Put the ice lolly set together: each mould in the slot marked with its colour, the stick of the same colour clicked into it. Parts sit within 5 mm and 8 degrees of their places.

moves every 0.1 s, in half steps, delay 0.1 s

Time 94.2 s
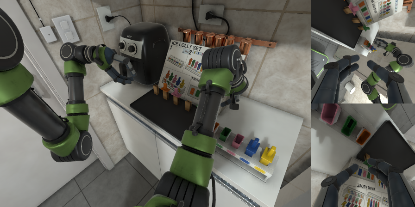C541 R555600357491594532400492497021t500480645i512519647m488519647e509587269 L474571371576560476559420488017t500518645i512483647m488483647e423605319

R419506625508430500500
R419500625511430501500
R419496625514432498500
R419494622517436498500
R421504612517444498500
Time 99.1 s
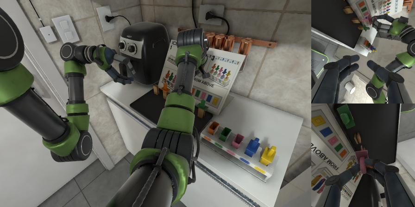C541 R533594389479593530412496452006t500488645i512511646m488511646e505573286 L474571371576560476559420488017t500518645i512483647m488483647e423605319

R578498372494574497500
R577492374496576496500
R577488374500576494500
R577484374503576494500
R576484372503574494500
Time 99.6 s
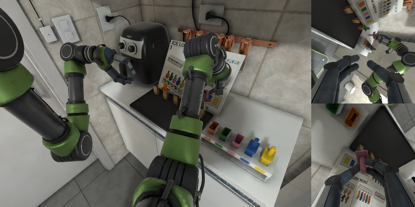C541 R550594364499594534400497503006t500488645i512511646m488511646e506583275 L474571371576560476559420488017t500518645i512483647m488483647e423605319

R572484370505576493500
R567486369505574493500
R560494376507572493500
R551506386507564493500
R537518415504548496500
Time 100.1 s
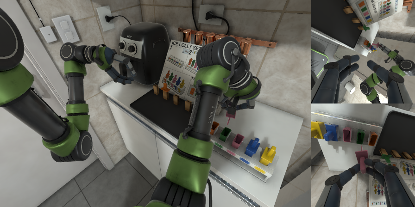C541 R565591339520592533415500552006t500488645i512511646m488511646e507589266 L475571371576560476559420488017t500518645i512483647m488483647e423605319

R523524444502530496500
R511520471
R504512486
R502506493500502500500
R499502496500502500500
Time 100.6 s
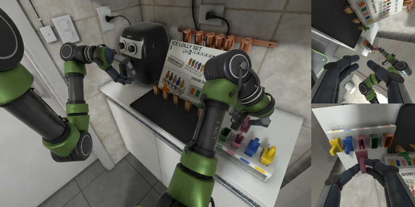C541 R570594328530591530428500569006t500488645i512511646m488511646e506592260 L475571371576560476559420488017t500518645i512483647m488483647e423605319

hold
hold
R500498497
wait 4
R502500496
hold
hold
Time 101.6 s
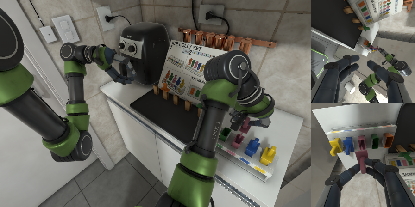C541 R570595327530591530429501570006t500488645i512511646m488511646e506592260 L474571371576560476559420488017t500518645i512483647m488483647e423605319

hold
R502506496503502503500
R503516497503504506500
R503536497
R502552496503502503500
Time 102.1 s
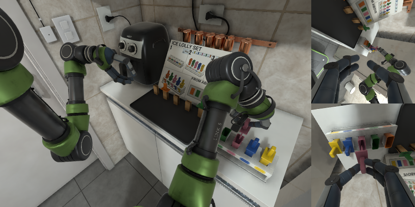C541 R571596327528591530429499571006t500488645i512511646m488511646e507593260 L474571371576560476559420488017t500518645i512483647m488483647e423605319

R500564497
R499564496
R499554496
R499538496
R500528497
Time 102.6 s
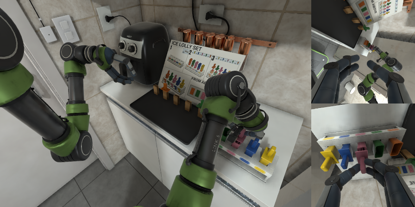C541 R571608327528591531430497571006t500488645i512511646m488511646e505595256 L474571371576560476559420488017t500518645i512483647m488483647e423605319

R499522499
R499520499
R497518497
R499518496
hold
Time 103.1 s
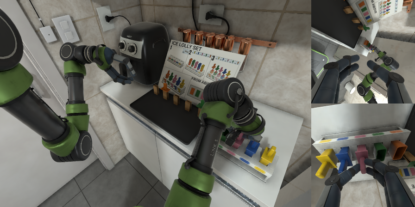C541 R571612327528591531430497571005t500489644i512511646m488511646e504596254 L474571371576560476559420488017t500518645i512483647m488483647e423605319

hold
R500510497t500515493i500486494m500486494
R499508496t500505498i500495498m500495498
R499506496t500499500i500501500m500501500
R499500496t500498500i500502500m500502500
R497482494t500497500i500503500m500503500
R495456491t500496500i500504500m500504500
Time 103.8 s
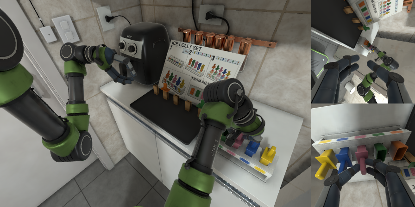C541 R571612327528591531430497571010t500486645i512513646m488514647e504596254 L475571371576560476559420488017t500518645i512483647m488483647e423605319

R491420490t500495500i500505500m500505500
R488402492499494501500t500496501
R487412515498472504500m500502500
R487442542497448508500
R486478564498430510500
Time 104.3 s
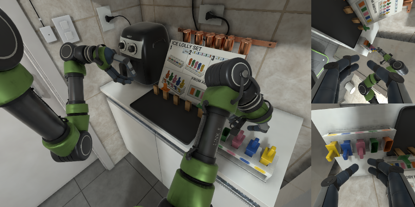C541 R569597328524591532424497565021t500481645i512518646m488519647e506594258 L474571371576560476559420488017t500518645i512483647m488483647e423605319

R485502576500420508500
R482518578502416509500
R481522580507416507500
R479522578510416508500
R479520575513416505500
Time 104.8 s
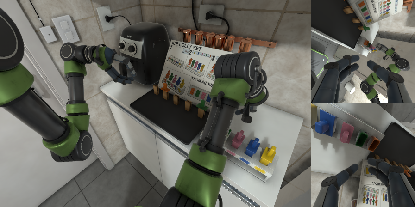C541 R565599344498592538402491515021t500481645i512519646m488519647e510591262 L475571371576560476559420488017t500518645i512483647m488483647e423605319

R479516573515416505500
R480512570518418502500
R481506568523420501500
R480504570527422500500
R477510570531430499500
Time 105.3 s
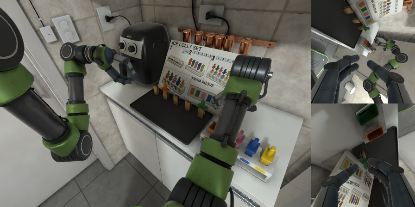C541 R560602361470587538413491452021t500481645i512519646m488519647e516586266 L475571371576560476559420488017t500518645i512483647m488483647e423605319

R475520568530440497500
R476528551523460498500
R480528534514478498500
R484522518
hold
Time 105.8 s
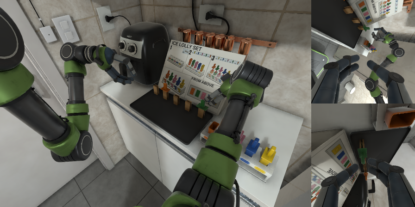C541 R555606371460583540430500429021t500481645i512519646m488519647e518584268 L475571371576560476559420488017t500518645i512483647m488483647e423605319

R496506501
R499502499501500501500
hold
hold
hold
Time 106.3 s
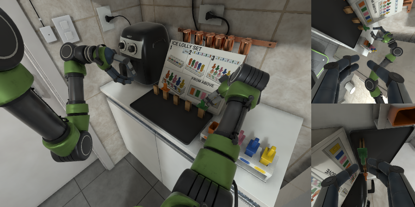C541 R555607372460582540430501428021t500481645i512519646m488519647e518584268 L475571371576560476559420488017t500518645i512483647m488483647e423605319

R490518507
R479536516501500501500
R475546520
R476542519
R484528512
R491516505
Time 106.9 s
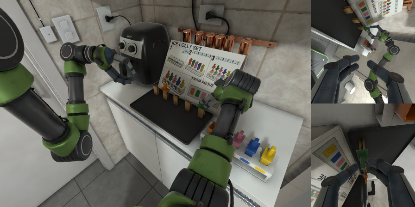C541 R551614375459582540430500428021t500481645i512519646m488519647e516584269 L474571371576560476559420488017t500518645i512483647m488483647e423605319

hold
hold
hold
Rt500504500i500496500m500496500
Rt500505500m500495500
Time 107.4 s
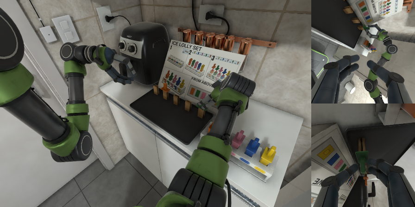C541 R550616376459582541430501428021t500481645i512519646m488518647e515584269 L475571371576560476559420488017t500518645i512483647m488483647e423605319

Rt500505500i500496500m500495500
Rt500505500i500496500m500495500
Rt500505500i500496500m500495500
Rt500501500i500496500m500495500
Rt500505498i500497499m500496498
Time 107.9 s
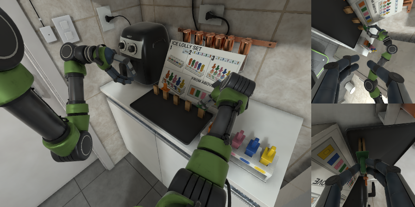C541 R550616376459582541430501428009t500487646i512514647m488513647e515584269 L474571371576560476559420488017t500518645i512483647m488483647e423605319

Rt500513493i500491496m500490495
Rt500522488i500485493m500485492
Rt500522488i500483492m500483492
hold
hold
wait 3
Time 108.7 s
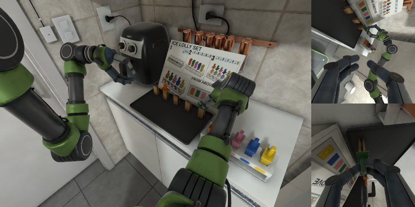C541 R550616376459582541430501428006t500489644i512512646m488511646e515584269 L474571371576560476559420488017t500518645i512483647m488483647e423605319

hold
R499494499
R497476497
R499452496
R500422497
R500398494500502500500
R504394480494516500500
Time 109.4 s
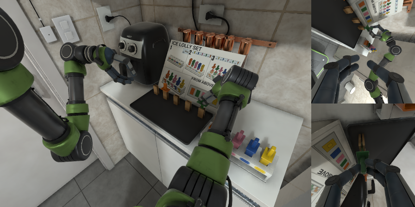C541 R550608377459582541430501428006t500489644i512512646m488511646e516584269 L474571371576560476559420488017t500518645i512483647m488483647e423605319

R509406465487532501500
R514442447480552502500
R516474434480568502500
R518496427482578501500
R516502426486584499500
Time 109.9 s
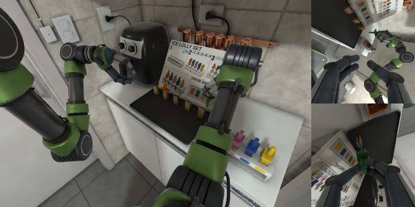C541 R553594367474586544410494458006t500489644i512512646m488512646e513585269 L474571371576560476559420488017t500518645i512483647m488483647e423605319

R516498426490586498500
R515496427494586497500t500520490i500483492
R515492424497586494500
R515488424500586492500
R515486421505586490500
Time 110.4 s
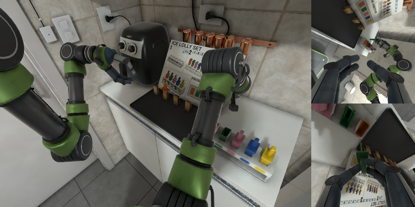C541 R557593354500588548401495511006t500489644i512512646m488512646e507590265 L474571371576560476559420488017t500518645i512483647m488483647e423605319

R515486419506584489500
R514492420509580486500
R512502427509570486500
R507514445508552488500
R505522463505532493500
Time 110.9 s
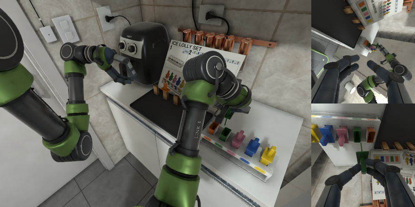C541 R561591339534583544421499562006t500489644i512512646m488512646e501594260 L474571371576560476559420488017t500518645i512483647m488483647e423605319

R501522480502516496500
R501516489
R500508494500504500500
hold
hold
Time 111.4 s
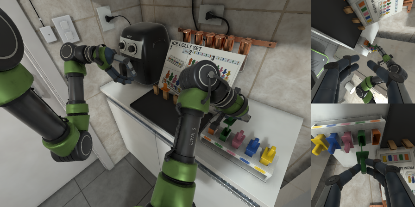C541 R561595335540582541428500570006t500489644i512512646m488512646e499596257 L475571371576560476559420488017t500518645i512483647m488483647e423605319

hold
R502506496503492503500
R503518494504484504500
R502536493504484504500
R500554494
R499564496t500519491i500482491m500482492
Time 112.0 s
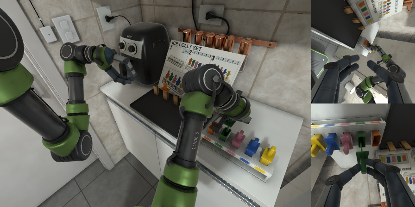C541 R562598335536582544424498566006t500489644i512512646m488512646e499597255 L474571371576560476559420488017t500518645i512483647m488483647e423605319

R499566496
R500554497
R500540497
R499534496
R500528497
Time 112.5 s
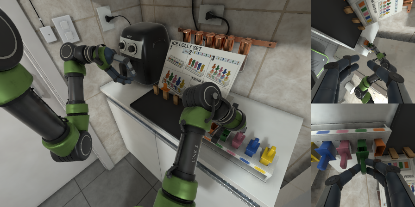C541 R562609335535582546423497564006t500489644i512512646m488511646e497599249 L474571371576560476559420488017t500518645i512483647m488483647e423605319

R500528497
R499526496
R499520496
hold
hold
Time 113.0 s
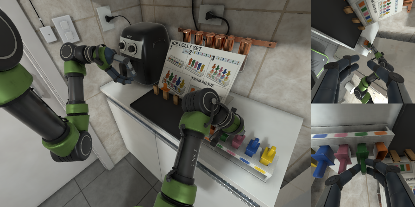C541 R562612335535582546423497564006t500489644i512512646m488511646e497600248 L474571371576560476559420488017t500518645i512483647m488483647e423605319

hold
Rt500514493i500487494m500486494
R500510494t500505498i500495498m500495498
R500506494t500499500i500501500m500501500
R500502494t500498500i500502500m500502500
R498484491t500497500i500503500m500503500
R493454490t500496500i500503500m500503500
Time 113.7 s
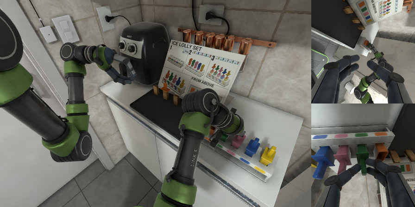C541 R562613335535582545423497564010t500487644i512514646m488514646e497600248 L474571371576560476559420488017t500518645i512483647m488483647e423605319

R488420487m500503500
R481402491500496500500t500497500m500503500
R469414525496476504500t500497501i500501501
R458442567493456507500i500501501
R450478602488440508500t500498501m500501500
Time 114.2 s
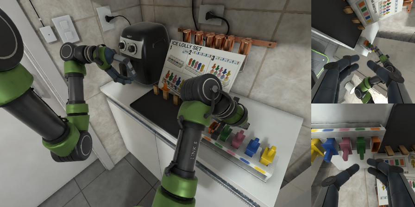C541 R559599335533582546421497562018t500482644i512517646m488518646e498598252 L474571370576560476559420488017t500518645i512483647m488483647e423605319

R443502619488432508500i500501500
R440514622490428507500
R436520623491428505500
R435520621494428505500
R432520621497428506500
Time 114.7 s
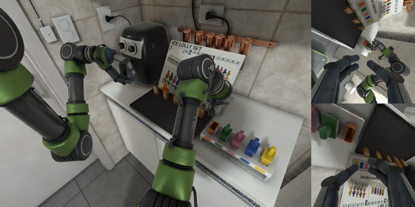C541 R547599358507588548402496520021t500481645i512519647m488518646e500592264 L475571371576560476559420488017t500518645i512483647m488483647e423605319

R432518621501428504500
R429516621504428504500
R429510621508428503500
R428504620511428503500
R426498618515430502500
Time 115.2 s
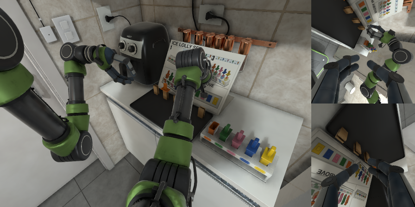C541 R533603384480588543405493470021t500481645i512519647m488518646e502583277 L474571371576560476559420488017t500518645i512483647m488483647e423605319

R425496617520436501500
R427504607521446502500
R433514593520460501500
R449522565515474502500
R464524541
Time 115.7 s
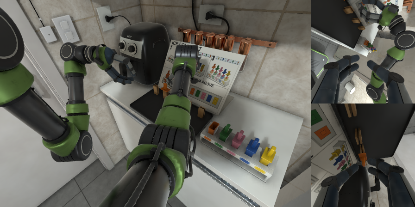C541 R518603407461584539427498432021t500481645i512519647m488518646e503568291 L474571371576560476559420488017t500518645i512483647m488483647e423605319

R479520519
hold
hold
hold
hold
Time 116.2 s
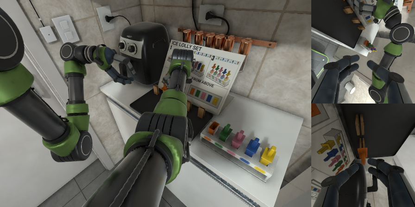C541 R513607413458582540431500428021t500481645i512519647m488518646e503564294 L474571371576560476559420488017t500518645i512483647m488483647e423605319

R488520508
R479538516
R475546520
R476540519
R484526512
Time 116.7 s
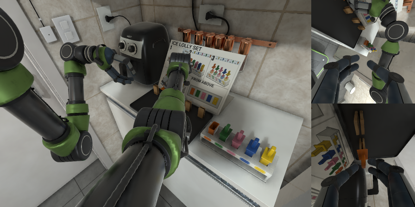C541 R510612415458582540431500428021t500481645i512519647m488518646e502562296 L474571371576560476559420488017t500518645i512483647m488483647e423605319

R490514504
R496506498
hold
hold
hold
